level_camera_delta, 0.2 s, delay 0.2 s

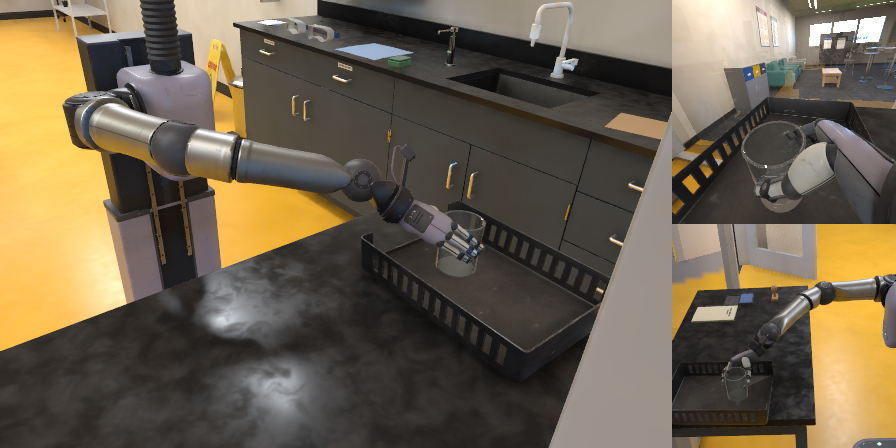R 224 456 752, 66 62 42, 53 0 -85, 66, tips 13 4 105, 17 84 106, 4 80 105, -10 78 102. Camera 533, 1 50 86, 100 -3 0

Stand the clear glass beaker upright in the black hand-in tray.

R500504500500500500485t501523498i500490502m500492500r500500500
